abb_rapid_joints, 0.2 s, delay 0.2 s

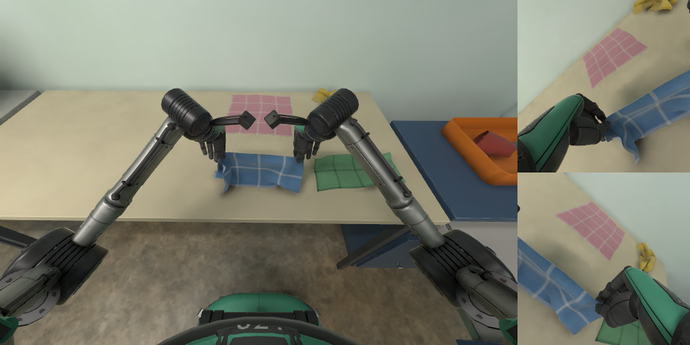R joints 38 25 -34 114 20 -99 40, 501 -112 883, -10 0 -99, 99 -1 -10, 0, tips 15 36 123, 21 47 125, 4 48 126, -13 47 121, -28 49 109. L joints 38 25 -35 114 21 -99 40, 499 108 882, -11 0 -99, -99 1 11, 0, tips 21 -53 121, 18 -64 124, 5 -37 119, -12 -50 122, -28 -53 110. Torso joints 240. Base. Head 0 45. Camera 136 0 1283, 61 0 -79, 0 -100 0
T_ROB_R: MoveAbsJ [37.7,24.7,-33.6,114.2,19.8,-98.7,39.8], vmax, fine, tool0;
T_ROB_R: g_MoveTo 0.0;
T_ROB_R: Set_thumb [15.3,36.2,123.3];
T_ROB_R: Set_index [21.0,46.9,124.5];
T_ROB_R: Set_middle [3.7,47.5,125.8];
T_ROB_R: Set_ring [-12.9,47.3,121.2];
T_ROB_R: Set_little [-27.7,49.3,109.2];
T_ROB_L: MoveAbsJ [38.4,25.1,-34.7,114.2,20.8,-98.8,40.3], vmax, fine, tool0;
T_ROB_L: g_MoveTo 0.0;
T_ROB_L: Set_thumb [21.3,-52.9,121.1];
T_ROB_L: Set_index [17.9,-64.0,124.1];
T_ROB_L: Set_middle [5.0,-36.8,119.3];
T_ROB_L: Set_ring [-12.4,-49.8,121.8];
T_ROB_L: Set_little [-28.0,-52.7,109.6];
Set_torso [239.6];
Set_base [0.0,0.0,0.0];
Set_head [0.1,45.0];

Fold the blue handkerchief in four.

T_ROB_R: MoveAbsJ [40.6,22.1,-33.8,104.9,21.9,-97.3,37.1], vmax, fine, tool0;
T_ROB_R: Set_thumb [21.0,77.2,99.4];
T_ROB_R: Set_index [17.5,22.8,110.7];
T_ROB_R: Set_middle [5.7,34.3,117.3];
T_ROB_R: Set_ring [-12.8,47.7,121.1];
T_ROB_R: Set_little [-27.5,49.5,109.2];
T_ROB_L: MoveAbsJ [41.0,22.6,-35.1,105.4,22.5,-97.0,37.7], vmax, fine, tool0;
T_ROB_L: Set_thumb [21.5,-84.6,98.1];
T_ROB_L: Set_index [19.6,-41.7,115.7];
T_ROB_L: Set_middle [5.0,-34.9,117.7];
T_ROB_L: Set_ring [-12.4,-50.4,121.8];
T_ROB_L: Set_little [-28.0,-52.8,109.6];
Set_base [0.0,0.1,0.0];
